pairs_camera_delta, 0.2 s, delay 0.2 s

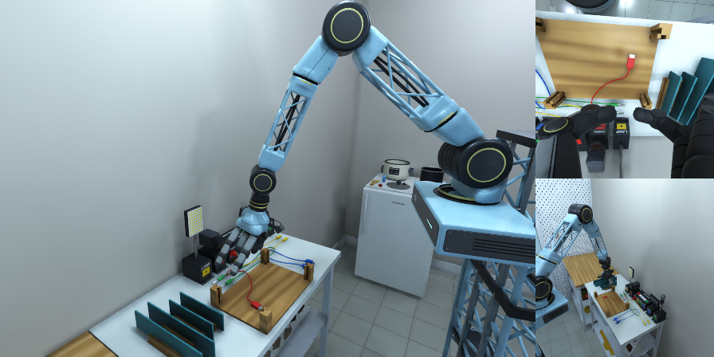R -61 258 986, -17 93 32, -55 18 -82, 25, tips 0 -25 158, 30 123 158, 0 23 160, -30 125 157. Camera 710, 1 -96 -28

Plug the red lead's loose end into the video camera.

position x=+8 y=-2 z=-33 rotation rx=-0.7 ry=+0.2 rz=-0.8 thumb thumb_x=+0 thumb_y=+0 thumb_z=+0 index index_x=+0 index_y=+2 index_z=-1 middle middle_x=+0 middle_y=+0 middle_z=+0 ring ring_x=+0 ring_y=+1 ring_z=+0
